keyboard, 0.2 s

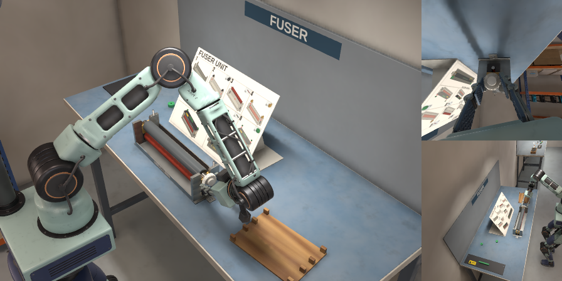R -13 932 1013, -37 56 74, -77 26 -58, 42. Base. Camera 1013, -1 61 79, 100 2 0

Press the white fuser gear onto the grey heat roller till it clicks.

> a3 w4 x10
